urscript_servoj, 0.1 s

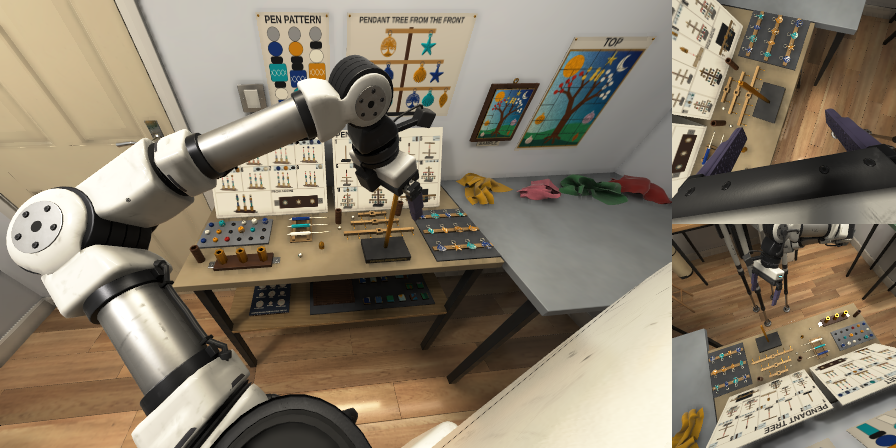R joints -30 110 57 118 65 80 -18, 533 -304 287, 8 -47 -88, -99 -15 0, 110. Torso joints 523. Base. Camera 246 -37 543, 68 -33 -66, -44 -90 0
servoj([-0.5212, 1.9145, 1.0034, 2.0675, 1.1303, 1.3921, -0.3085])
rq_move(0)
set_torso([0.523])
set_base([0.000, 0.000, 0.0000])

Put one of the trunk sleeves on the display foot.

servoj([-0.5685, 1.9088, 0.9785, 2.0999, 1.2073, 1.3813, -0.4606])
